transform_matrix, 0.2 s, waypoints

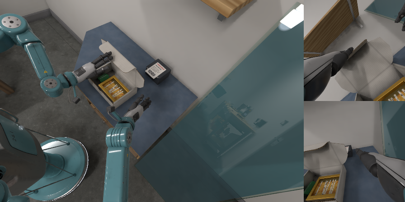R 565 -210 145, 18 74 -64, 94 -33 -12, 29, tips 55 104 74, 26 143 97, 5 153 102. L 579 -4 158, 72 0 -69, -69 0 -72, 26, tips 56 -104 74, 26 -139 101, 4 -151 105. Base. Camera 385 -418 735, 42 22 -88, 70 -69 16
right matrix: 0.306 0.935 0.178 0.565 0.579 -0.332 0.745 -0.210 0.755 -0.125 -0.643 0.145; gripper: 0.029; thumb: 0.055 0.104 0.074; index: 0.026 0.143 0.097; middle: 0.005 0.153 0.102
left matrix: -0.001 -0.693 0.721 0.579 -1.000 -0.002 -0.003 -0.004 0.004 -0.721 -0.693 0.158; gripper: 0.026; thumb: 0.056 -0.104 0.074; index: 0.026 -0.139 0.101; middle: 0.004 -0.151 0.105
base: 0.000 0.000 0.000

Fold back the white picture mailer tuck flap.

right matrix: 0.302 0.937 0.177 0.565 0.585 -0.329 0.741 -0.210 0.753 -0.120 -0.647 0.145; gripper: 0.030; index: 0.026 0.144 0.097; middle: 0.004 0.153 0.102
left matrix: 0.002 -0.706 0.709 0.532 -1.000 -0.002 0.001 -0.003 0.001 -0.709 -0.706 0.173; thumb: 0.056 -0.103 0.075; index: 0.026 -0.140 0.101; middle: 0.004 -0.152 0.103
